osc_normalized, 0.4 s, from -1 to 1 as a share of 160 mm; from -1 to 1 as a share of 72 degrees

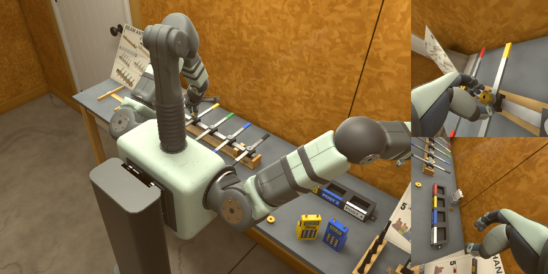R 526 -401 314, 1 0 -100, 76 65 0, 35, tips 12 15 104, 20 63 105, 6 63 105, -9 34 55. L 495 381 94, -1 0 -100, -50 -86 0, 37, tips 12 -15 104, 20 -64 105, 5 -64 105, -8 -34 55. Base. Camera -374 -527 1031, 55 53 -65, 69 -73 -2

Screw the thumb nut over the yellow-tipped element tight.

[-0.001, -0.003, -0.001, 0.000, 0.000, 0.000, 0.13, 0.000, 0.000, 0.000, 0.000, 0.000, 0.000, 0.000, 0.000, 0.000, 0.000, 0.000, 0.000, 0.008, 0.001, 0.002, 0.011, -0.001, 0.648, 0.09, 0.000, 0.000, 0.000, 0.000, 0.000, 0.000, 0.000, 0.000, 0.000, 0.000, 0.000, 0.000, 0.000, 0.000, 0.000]
